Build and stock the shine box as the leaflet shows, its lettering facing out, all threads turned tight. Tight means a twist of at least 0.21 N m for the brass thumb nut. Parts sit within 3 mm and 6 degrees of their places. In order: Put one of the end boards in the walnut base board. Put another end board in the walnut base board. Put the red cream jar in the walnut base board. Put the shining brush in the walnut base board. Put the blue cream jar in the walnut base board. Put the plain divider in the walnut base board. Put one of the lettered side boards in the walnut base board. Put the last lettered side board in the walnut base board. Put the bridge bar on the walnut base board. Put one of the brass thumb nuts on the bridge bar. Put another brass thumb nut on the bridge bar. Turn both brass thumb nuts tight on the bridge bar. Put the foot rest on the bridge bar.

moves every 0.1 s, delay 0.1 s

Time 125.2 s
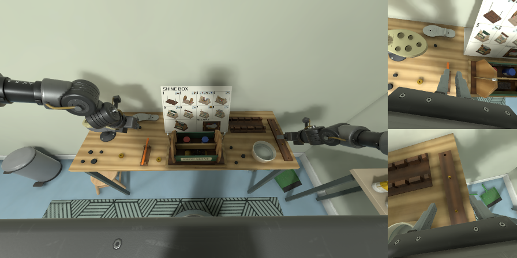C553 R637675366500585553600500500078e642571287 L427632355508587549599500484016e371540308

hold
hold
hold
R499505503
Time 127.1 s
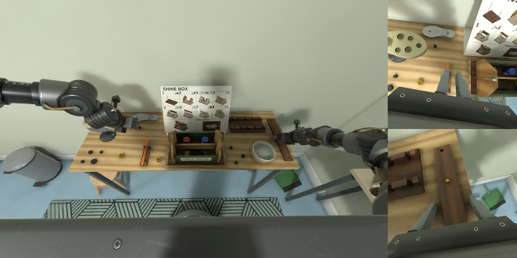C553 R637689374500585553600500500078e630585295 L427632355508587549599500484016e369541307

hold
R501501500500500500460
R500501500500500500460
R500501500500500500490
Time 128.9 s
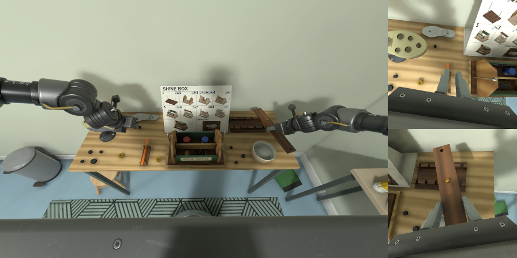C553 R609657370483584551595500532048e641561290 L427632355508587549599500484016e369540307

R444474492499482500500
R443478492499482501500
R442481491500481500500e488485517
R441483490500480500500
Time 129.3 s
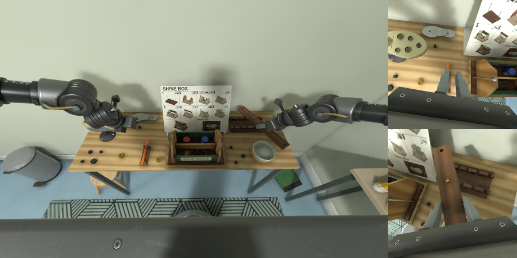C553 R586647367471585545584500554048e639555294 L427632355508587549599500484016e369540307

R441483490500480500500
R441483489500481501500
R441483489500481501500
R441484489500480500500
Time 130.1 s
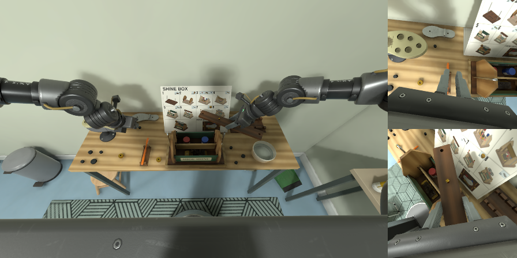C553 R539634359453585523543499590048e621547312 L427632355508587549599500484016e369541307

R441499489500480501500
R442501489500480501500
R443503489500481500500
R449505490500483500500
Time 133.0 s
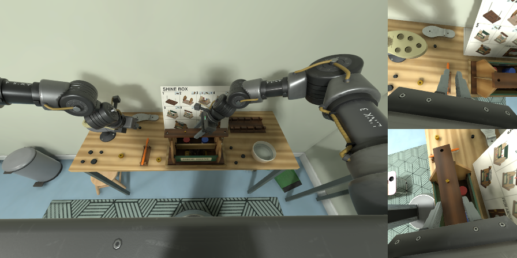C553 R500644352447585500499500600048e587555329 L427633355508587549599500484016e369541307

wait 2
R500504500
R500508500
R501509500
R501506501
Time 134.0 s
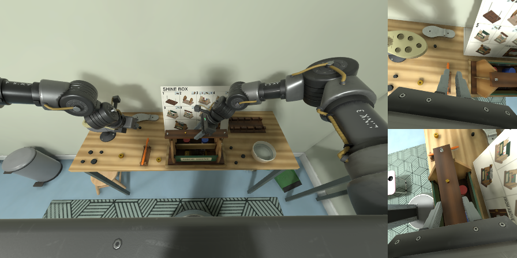C553 R500646352447585500499500600048e586556329 L427633355508587549599500484016e369541307

R500501498
R499501499
R499500500500500500500
R499500501
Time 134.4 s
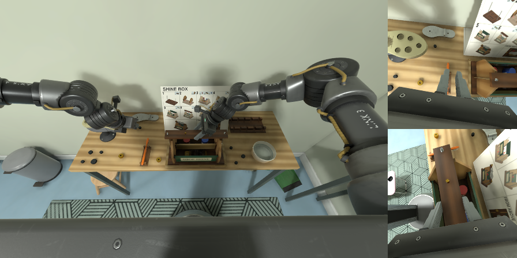C553 R500647352447585500500500600048e586557329 L427633355508587549599500484016e369541307

hold
R501501501
R501502500
R501503499
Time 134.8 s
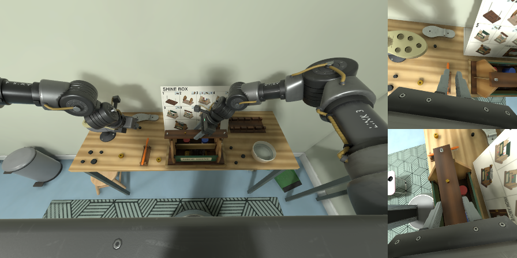C553 R500646352447585500500500600048e586557329 L427633355508587549599500484016e369541307

R500505499e498497501
R500507499
R500507500
R500506500
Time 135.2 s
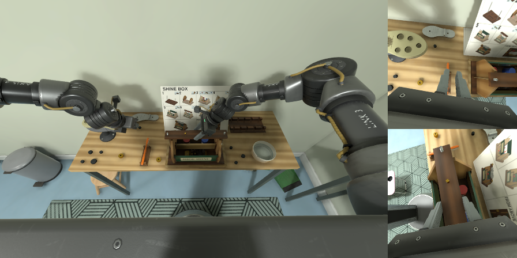C553 R500648352447585500500500600048e585557329 L427632355508587549599500484016e369541307

hold
hold
hold
hold
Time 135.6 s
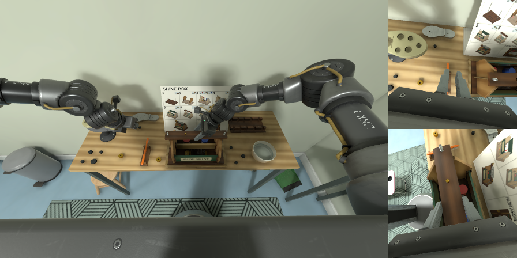C553 R500649352447585500500500600048e585558329 L427632355508587549599500484016e369541307

R500503499500500500514
hold
hold
hold
hold
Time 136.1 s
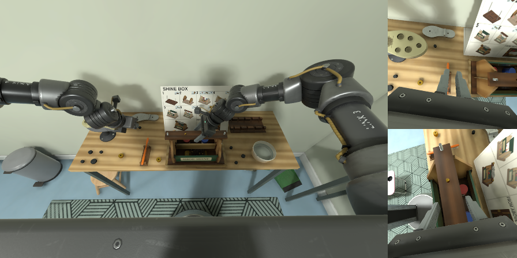C553 R500649352447585500500500600062e586558329 L427632355508587549599500484016e369541307

hold
R500496500 L497506498501499500536
R500490500 L492512496501496500500
R500479501 L485521491500491500500e493518496
R502471501 L478530488500487500500
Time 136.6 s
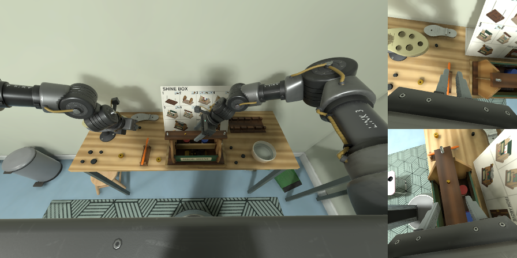C553 R500646352446584500499500600062e586557329 L425635354506586550599500487026e368542307

R509468500500502499500 L472538485501484500500
R517470500500504499500 L469543483501481500500
R530479501500506499500 L468545481501480500500e490535488
R543488502500508500500 L468545481501480500500
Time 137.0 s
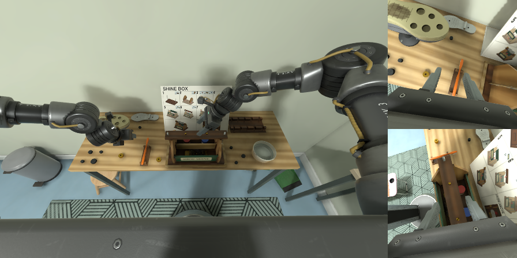C553 R505634352447585502503499600062e591548328 L414650348495586550599500511052e366554304

R553496502500511500500 L467546481501480501500
R557500502500512499500 L468545482502481501500
R558502503499512499500e545493475 L471541483501482501500
R559502503499512499500e542493473 L474536484501484500500
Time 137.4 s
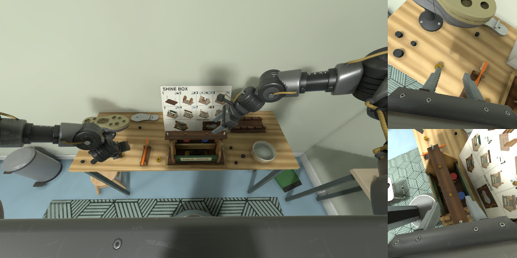C553 R526632353449585510518499598062e608545321 L400668341480585548593500537052e362568299

R558502502499512499500e541496471 L481526489501489500500
R558501502500512499500e539497469 L487517493501493500500
R558501502500511499500e535496469 L495508497
R558502502500511499500 L499504498
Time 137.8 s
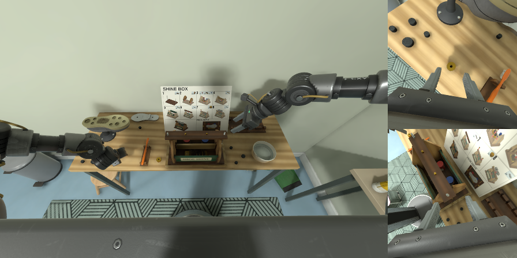C553 R546632354452586517532500595062e625544309 L394677337474585546587500550052e363574297

R553502502499511499500
R545502502499510499500
R532501501500507499500 L499501500
R521501501500504500500
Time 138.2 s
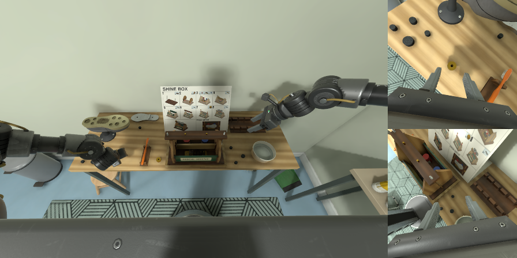C553 R569632354456586524547500588062e636544297 L393677337473585546586500550052e362575297

R509501501500502500500
hold
R500501500
hold
hold
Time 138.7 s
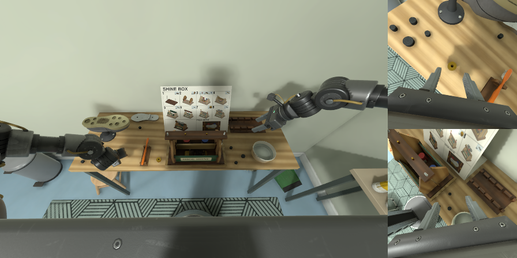C553 R573632355457586525550500587062e638545294 L393677337473585546586500550052e362575297

L499505502
L497510505
L495518509e502508499
L493523511e501513496
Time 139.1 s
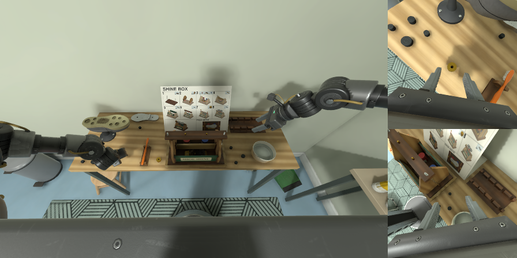C553 R573632355457586525550500587062e638545294 L393680338473585546586500550052e363576297

L493523511e502513497
L494520510500500500500
L496513507
L497508504
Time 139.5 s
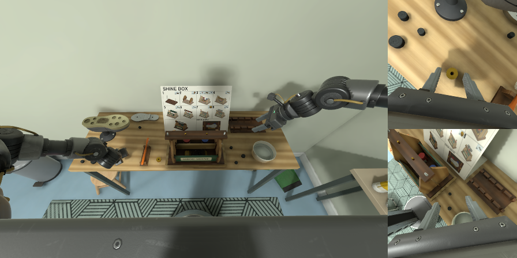C553 R573632355457587525550500587062e639545294 L391687342473585546586500550052e364581296

L499504501
hold
hold
hold
hold
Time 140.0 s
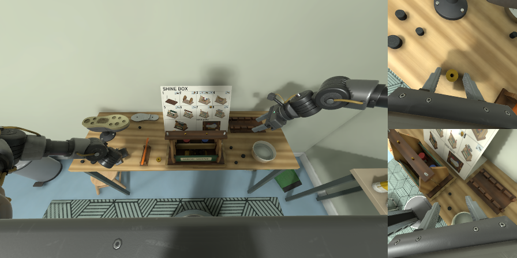C553 R573632355457587525550500587062e639545294 L390689343473585546586500550052e365582297

R500498500
R500495500
R500494500
R500495500
R500499500
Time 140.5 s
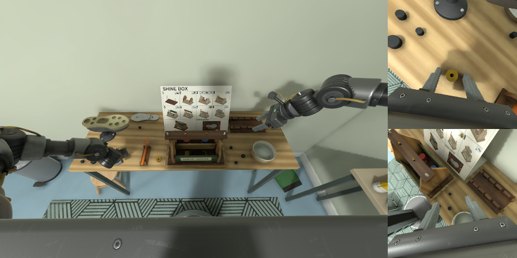C553 R573630355457586525550500587062e639544293 L390689343473585546586500550052e365582297

R500503500
R500508500
R500509500
R500507500
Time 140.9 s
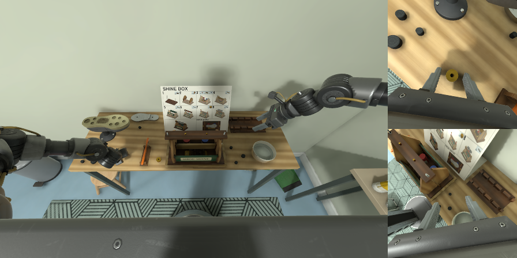C553 R573630355457586525550500587062e639544294 L390689343473585546586500550052e365582297

hold
hold
hold
L500501500500500500460
L500501500500500500460
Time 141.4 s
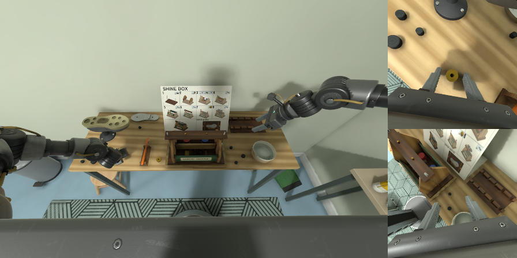C553 R573632355457587525550500587062e639545294 L390689343473585546586500550052e365582297

L500501500500500500460
L500502500500500500460
hold
hold
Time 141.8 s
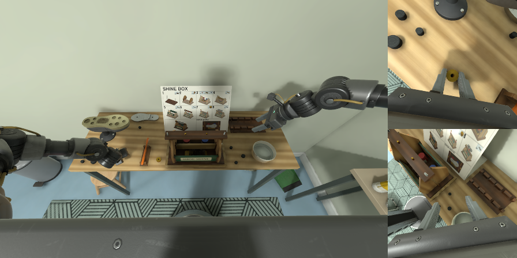C553 R573632355457586525550500587062e638545294 L390689343473585546586500550028e365582297

L500499500
L501495500
L505487501500502500500
L512479501500505500500
L521470503500509500500
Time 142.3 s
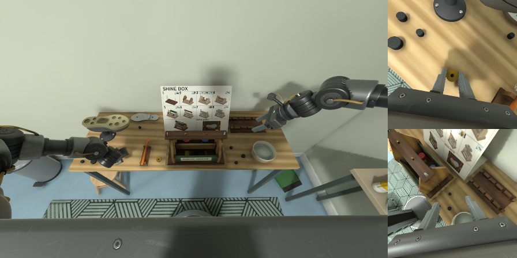C553 R573632355457587525550500587062e639545294 L391686343474585546587500549028e364580297

L531464504500512500500
L538461505500515500500
L542461505500517500500e506477514
L543461505500517500500e510475518
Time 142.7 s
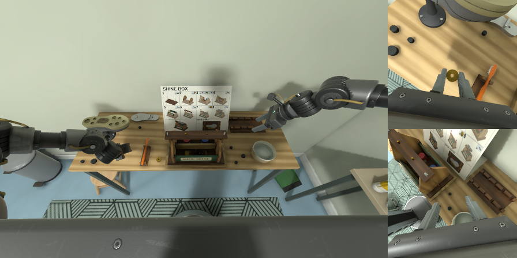C553 R573632355457587525550500587062e639545294 L402672344481585549594500535028e363574298

L543462504500517500500
L543461505500517500500
L543461504500517500500
L544463505500517500500
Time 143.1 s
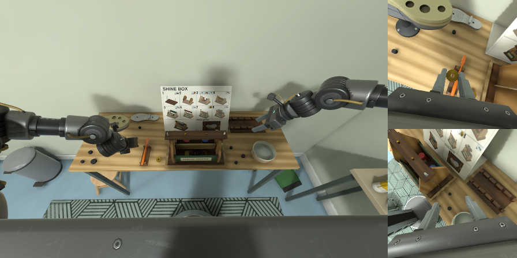C553 R573632355457587525550500587062e638545294 L419656346494585553599500512028e368565305

L545466504500518500500
L546470504500519500500e522474519
Re498495501 L547474504500519500500
L548478504500519500500
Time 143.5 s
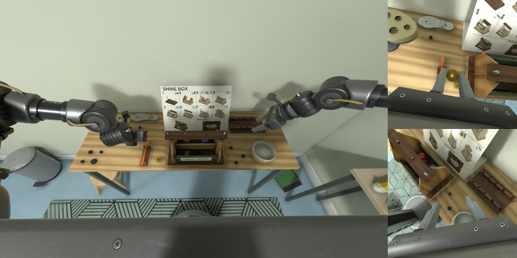C553 R573632355457587525550500587062e638545294 L437642347507585553599500487028e376556313

L549481504500519500500
L549483504500520500500
L549483503500520500500
L549482503500520499500
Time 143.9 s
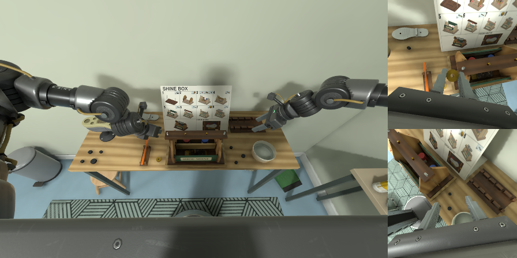C553 R573632355457587525550500587062e638544294 L457633349520585549592501461028e385550320

L549482503500519499500e525484512
L549481503500520500500e527485512
L548482503500520500500e528485511
L549484503500520500500
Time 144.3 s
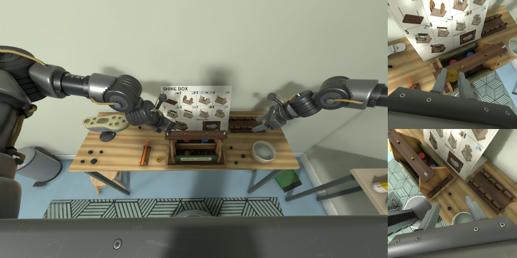C553 R573632355457587525550500587062e638544294 L474627350531585543580500440028e396546325

L548487503500519499500
L549492502500519499500
L548498502500520499500
L548504502500520500500
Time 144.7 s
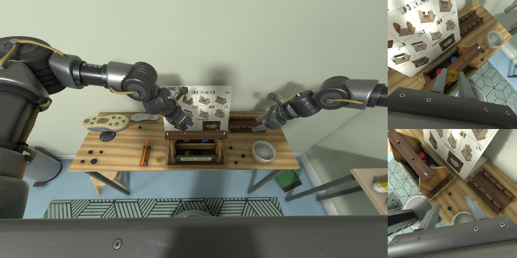C553 R573632355457587525550500587062e638544294 L496620351543585531559500419028e407544328

L548507502500520500500
L548508502500519500500
L547509501500519499500
L546510501500519499500e544503502
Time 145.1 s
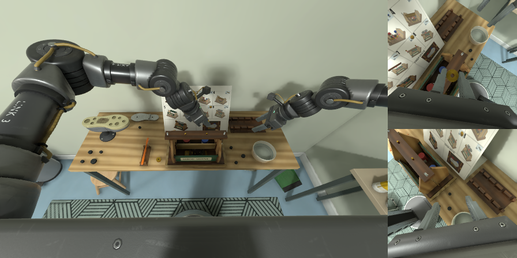C553 R573632355457587525550500587062e638544294 L515622352549585518534500406028e422547331

L544511501501519500500
L539512502501517500500
L531514501500513500500
L519515501500508500500
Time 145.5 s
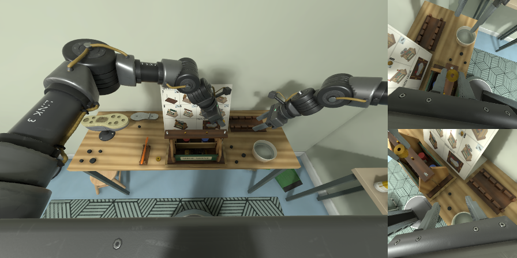C553 R573630355457587525550500587062e638542294 L531624352552585506511500401028e440547332

L509513500
L503509500500501499500
hold
hold
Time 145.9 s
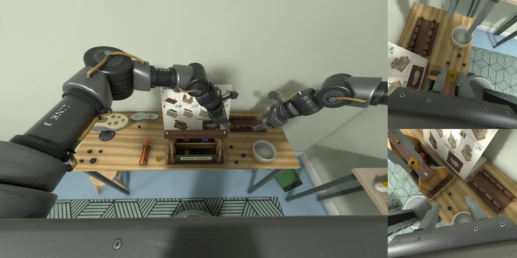C553 R573630355457586525550500587062e638543294 L539629352553585500501500400028e446551331

hold
hold
hold
hold
